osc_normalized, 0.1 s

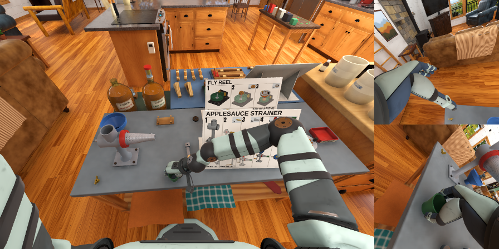R 365 61 21, 0 0 -100, 27 96 0, 28, tips 13 18 104, 20 60 105, 6 58 105, -9 35 47. L 406 445 571, 40 28 -87, 57 -82 0, 81, tips 13 10 103, 18 -89 104, 3 -89 105, -11 -90 102. Base. Head 0 50. Camera 131 0 678, 64 0 -77, 0 -100 0

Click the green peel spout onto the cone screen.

[0.000, 0.002, 0.021, 0.000, 0.000, 0.000, 0.67, 0.000, 0.000, 0.000, 0.000, 0.000, 0.000, 0.000, 0.000, 0.000, 0.000, 0.000, 0.000, 0.000, 0.000, 0.000, 0.000, 0.000, 0.000, -1.00, 0.000, 0.000, 0.000, 0.000, 0.000, 0.000, 0.000, 0.000, 0.000, 0.000, 0.000, 0.000, 0.000, 0.000, 0.000, 0.000, 0.000]
